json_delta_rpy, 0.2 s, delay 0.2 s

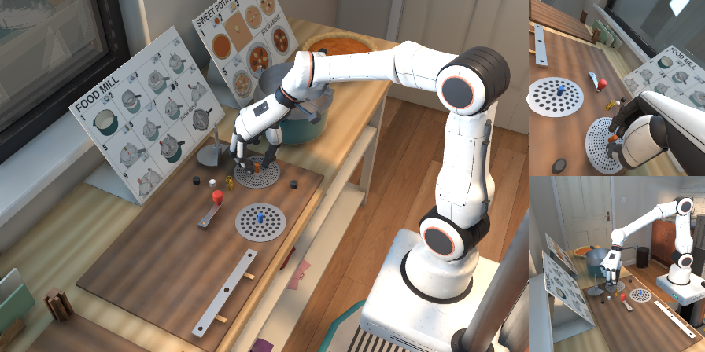R 570 -34 43, 0 0 -100, 77 64 0, 21, tips 21 46 176, 34 87 178, 9 88 178, -14 57 94, -30 56 85. Camera 67 851 999, 34 -63 -70, -88 -47 -1

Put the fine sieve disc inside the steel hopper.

{"arm": {"position": {"x": -0.1, "y": 0.0, "z": -1.0}, "grip": 0.05, "thumb": {"thumb_x": 0.1, "thumb_y": 2.4, "thumb_z": 0.0}, "index": {"index_x": -0.1, "index_y": -2.4, "index_z": -0.1}, "middle": {"middle_x": 0.0, "middle_y": -3.5, "middle_z": 0.0}}}
